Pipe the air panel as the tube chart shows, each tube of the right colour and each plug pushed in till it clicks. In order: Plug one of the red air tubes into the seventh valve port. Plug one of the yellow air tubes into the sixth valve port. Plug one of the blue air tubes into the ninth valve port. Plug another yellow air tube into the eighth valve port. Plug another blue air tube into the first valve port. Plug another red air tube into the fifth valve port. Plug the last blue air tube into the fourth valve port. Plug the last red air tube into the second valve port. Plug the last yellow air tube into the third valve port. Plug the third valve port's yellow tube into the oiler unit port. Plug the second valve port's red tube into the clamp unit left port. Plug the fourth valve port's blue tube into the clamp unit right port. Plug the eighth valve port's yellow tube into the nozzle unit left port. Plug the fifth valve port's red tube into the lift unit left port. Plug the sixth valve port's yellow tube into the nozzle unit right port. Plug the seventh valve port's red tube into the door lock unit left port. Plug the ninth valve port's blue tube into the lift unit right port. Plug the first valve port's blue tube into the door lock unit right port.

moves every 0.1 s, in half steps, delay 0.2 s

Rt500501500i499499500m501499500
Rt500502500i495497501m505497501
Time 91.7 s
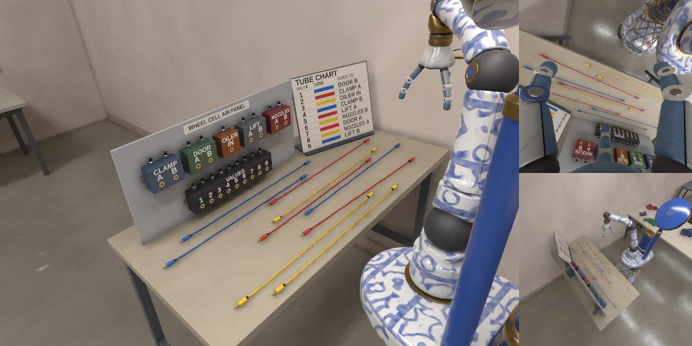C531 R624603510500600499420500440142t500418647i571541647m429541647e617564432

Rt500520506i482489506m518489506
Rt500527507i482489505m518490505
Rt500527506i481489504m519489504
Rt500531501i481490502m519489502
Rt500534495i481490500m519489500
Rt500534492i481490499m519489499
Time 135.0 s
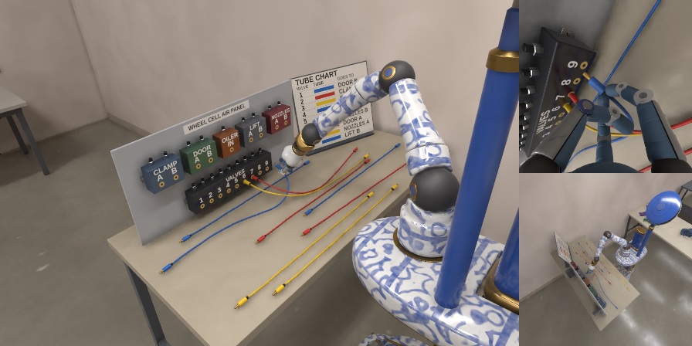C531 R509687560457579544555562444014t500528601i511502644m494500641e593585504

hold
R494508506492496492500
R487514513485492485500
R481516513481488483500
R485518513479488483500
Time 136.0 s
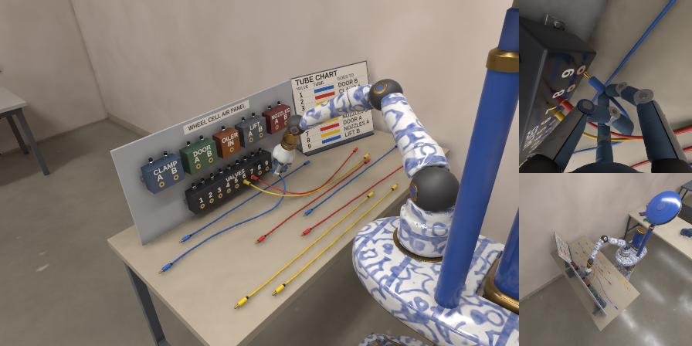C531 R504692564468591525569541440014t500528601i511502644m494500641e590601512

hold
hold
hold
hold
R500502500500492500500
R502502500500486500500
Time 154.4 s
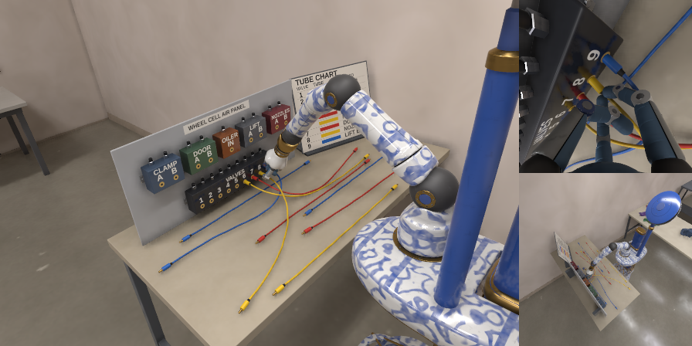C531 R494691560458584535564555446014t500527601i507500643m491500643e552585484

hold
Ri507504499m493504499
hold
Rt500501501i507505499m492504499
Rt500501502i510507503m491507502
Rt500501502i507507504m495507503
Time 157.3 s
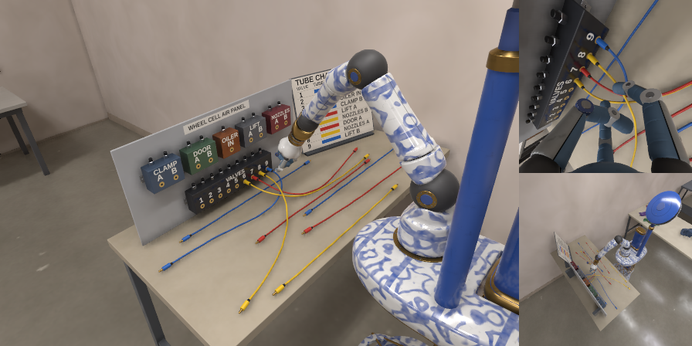C531 R507674547459584535564554445031t500528602i518510646m482510647e563567471

B505535500
B506542500
B507547500
B507552500
B507554500
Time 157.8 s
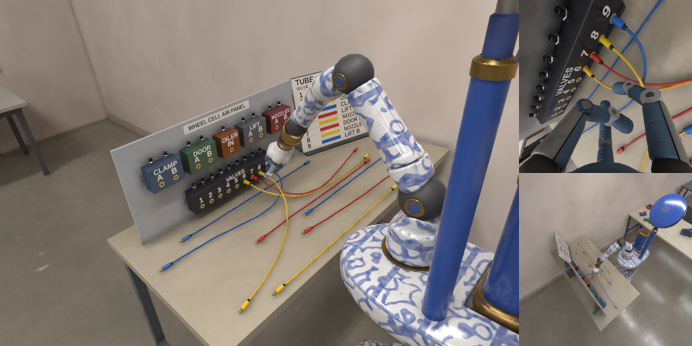C531 R493674537458584535564554445031t500528602i518510646m482510647e547567459

B507553500
B507549501
B506544500
B505538500
B504529500
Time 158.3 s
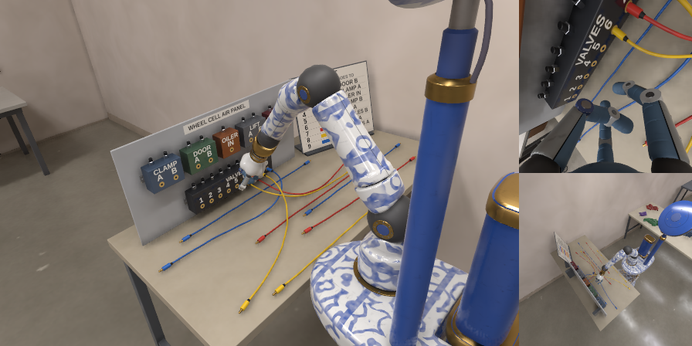C531 R470674520459584535564554445031t500528602i518510646m482510647e525567443

B503518500
B501508500
hold
hold
hold
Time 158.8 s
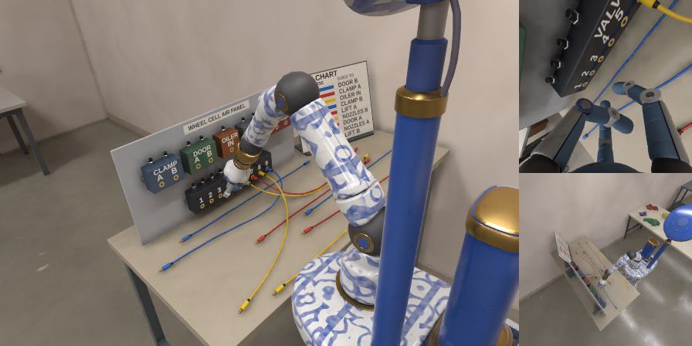C531 R461674514459584535564554445031t500528602i518510646m482510647e518568437

hold
hold
R499500490500490496500
R499502480500480492500
R498504472497474490500
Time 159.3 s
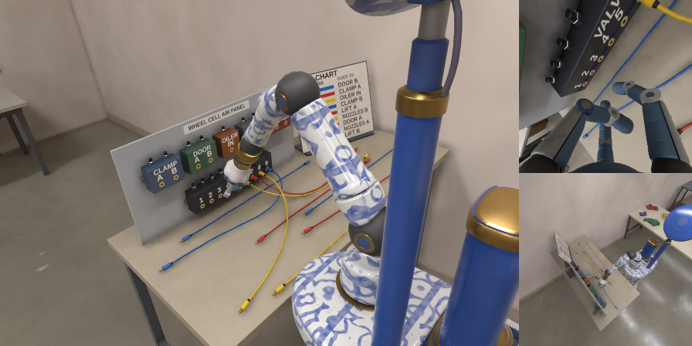C531 R462674513459584535564554446031t500528602i518510646m482510647e518567437

R498506468497468488500
R496506466497464486500
R496506466497464486500
R498506466497466486500
R498506464497466486500
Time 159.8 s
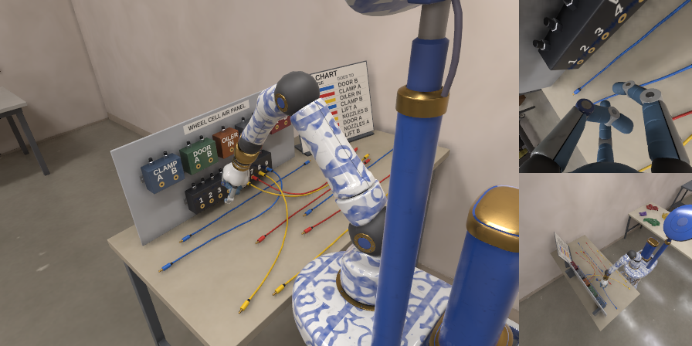C531 R461675504460590520584544469031t500528602i518510646m482510647e517567436

R498504464497464486500
R496506464497464486500
R496506466497464488500
R496506464497464486500
R494506466497466486500
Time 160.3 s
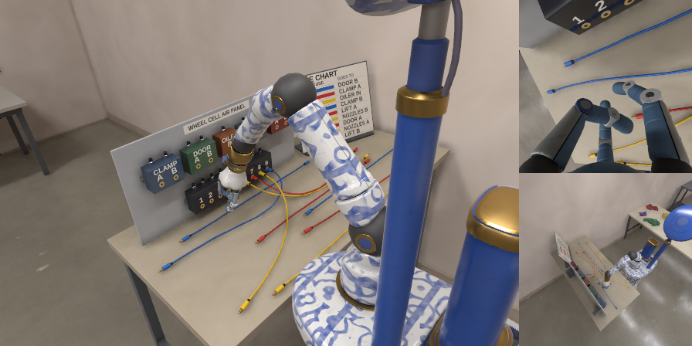C531 R460677494468594506595532498031t500528602i518510646m482510647e515568435

R490506471499466486500
R486506475501464486500
R483506477501464488500
R481506479503464488500
R479506481505464488500
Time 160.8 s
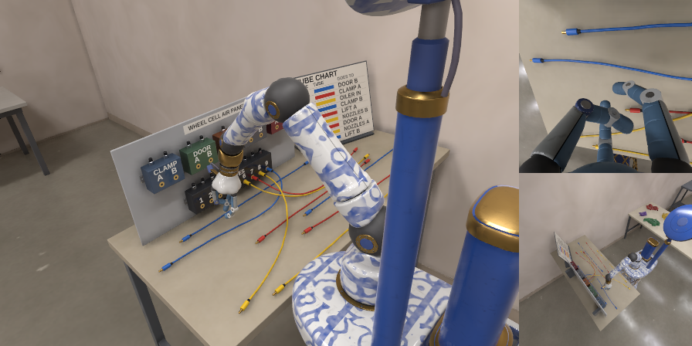C531 R458679486480598497593520529031t500528602i518510646m482510647e511570434

R475506483505464490500
R471508488507464490500
R467506492509466489500
R466506494510466491500
R466506496510466491500
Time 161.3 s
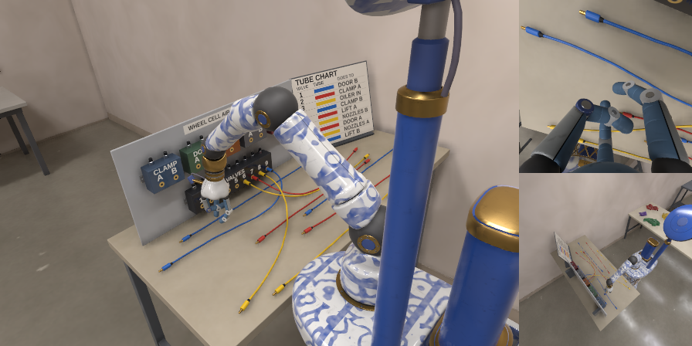C531 R451681482491600499580508560031t500528602i518510646m482510647e504575433

R466508496510464491500
R466508496512464491500
R464506496512466491500
R466506496512466491500
R466506496512464491500
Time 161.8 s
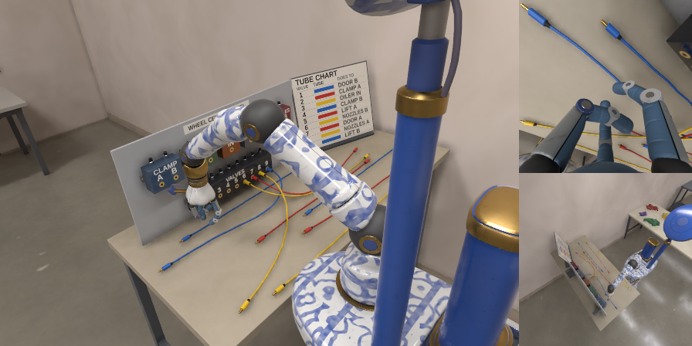C531 R441683481499600506556495583031t500528602i518510646m482510647e497581431

R464510498510464491500
R462514502510466491500
R455532521510474493500
R452548539506482498500
R462546540
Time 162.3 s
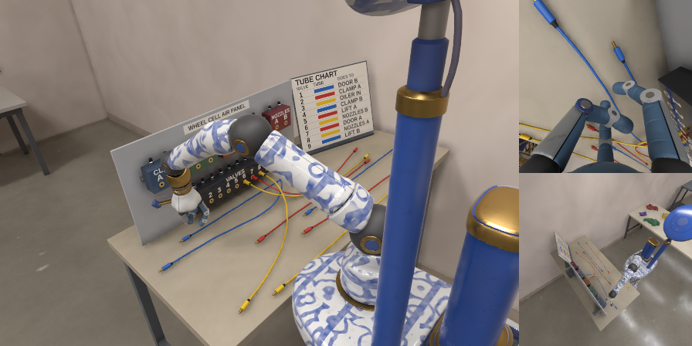C531 R431687483504599515528484595031t500528602i518510646m482510647e489590431

R476534531502498500500
R489518517
hold
R500500502500500502500
R500498500
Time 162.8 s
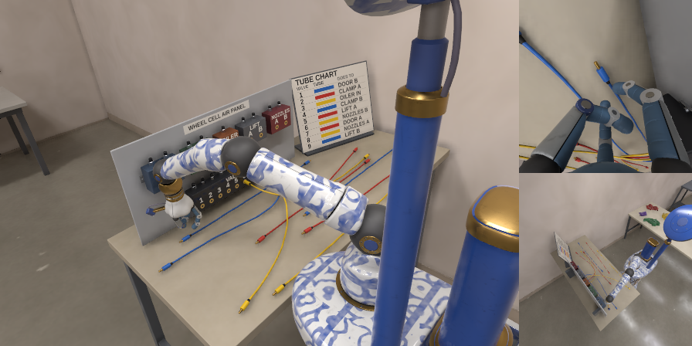C531 R425695490505598517524482596031t500528602i518510646m482510647e485602436

hold
hold
hold
Ri505503500m496503500
hold
hold
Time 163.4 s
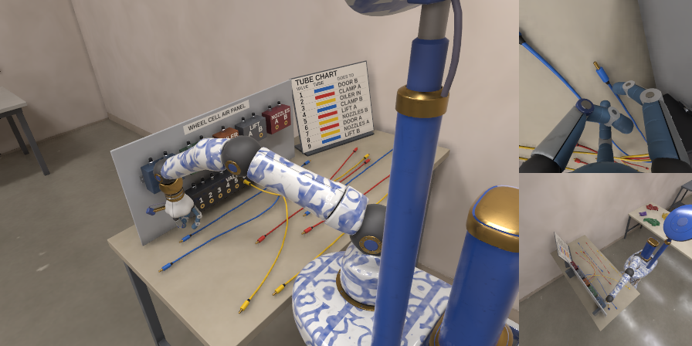C531 R425695490504598517524483596031t500528602i518510646m481510647e485602436

Rm498501500
hold
hold
hold
hold
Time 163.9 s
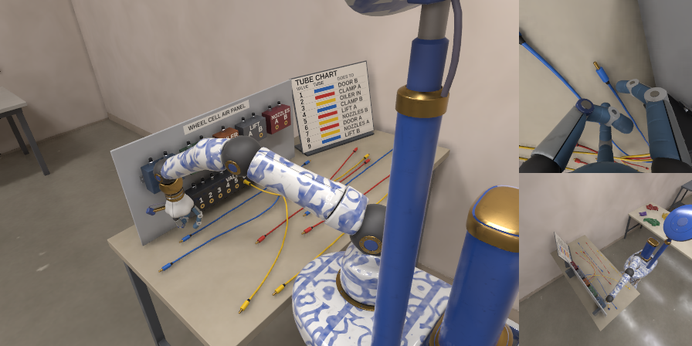C531 R425695490504598517524483596038t500528602i523513647m477513647e485602436

hold
R502518504
R505534510
R503538510
R502532508
R502526506
R502522504
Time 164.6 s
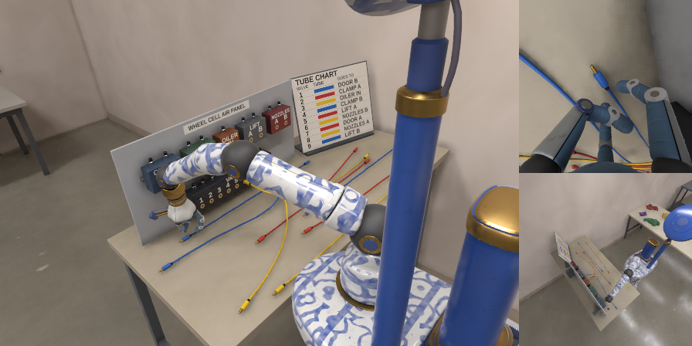C531 R426702491504599517524483596038t500528602i523513647m477513647e484606438

R502514502
hold
Rm499501501
hold
Ri491496500m508496501
